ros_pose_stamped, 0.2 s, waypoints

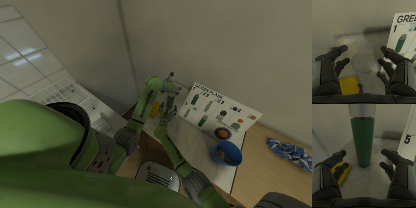R 564 92 87, 97 6 -25, 6 -100 0, 84, tips 18 -50 147, 18 50 147, -18 50 146, -18 -50 146. L 641 91 236, 69 -34 -64, -45 -90 0, 77, tips 19 47 147, 18 -47 147, -18 -46 147, -18 46 147. Base. Camera 100 26 780, 54 20 -82, 35 -94 0
right_pose: {position: {x: 0.5639, y: 0.0916, z: 0.0869}, orientation: {x: -0.789, y: -0.024, z: -0.614, w: 0.018}}
right_gripper: {position: 0.0838}
right_thumb: {thumb_x: 0.0184, thumb_y: -0.0501, thumb_z: 0.1466}
right_index: {index_x: 0.0184, index_y: 0.0497, index_z: 0.1466}
right_middle: {middle_x: -0.0184, middle_y: 0.0495, middle_z: 0.1464}
right_ring: {ring_x: -0.0184, ring_y: -0.0496, ring_z: 0.1463}
left_pose: {position: {x: 0.6410, y: 0.0906, z: 0.2361}, orientation: {x: 0.882, y: -0.207, z: 0.413, w: 0.098}}
left_gripper: {position: 0.0774}
left_thumb: {thumb_x: 0.0186, thumb_y: 0.0468, thumb_z: 0.1467}
left_index: {index_x: 0.0184, index_y: -0.0466, index_z: 0.1466}
left_middle: {middle_x: -0.0184, middle_y: -0.0457, middle_z: 0.1470}
left_ring: {ring_x: -0.0184, ring_y: 0.0459, ring_z: 0.1466}
base: {forward: 0.0000, left: 0.0000, turn_left: 0.000}

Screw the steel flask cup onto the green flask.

right_pose: {position: {x: 0.5641, y: 0.0917, z: 0.0867}, orientation: {x: -0.789, y: -0.024, z: -0.614, w: 0.018}}
right_gripper: {position: 0.0843}
right_thumb: {thumb_x: 0.0184, thumb_y: -0.0503, thumb_z: 0.1466}
right_index: {index_x: 0.0184, index_y: 0.0496, index_z: 0.1465}
right_middle: {middle_x: -0.0184, middle_y: 0.0499, middle_z: 0.1464}
right_ring: {ring_x: -0.0184, ring_y: -0.0499, ring_z: 0.1463}
left_pose: {position: {x: 0.6412, y: 0.0908, z: 0.2397}, orientation: {x: 0.882, y: -0.207, z: 0.412, w: 0.098}}
left_gripper: {position: 0.0780}
left_thumb: {thumb_x: 0.0186, thumb_y: 0.0470, thumb_z: 0.1467}
left_index: {index_x: 0.0184, index_y: -0.0470, index_z: 0.1466}
left_middle: {middle_x: -0.0184, middle_y: -0.0465, middle_z: 0.1470}
left_ring: {ring_x: -0.0184, ring_y: 0.0459, ring_z: 0.1464}
base: {forward: -0.0001, left: 0.0000, turn_left: 0.000}
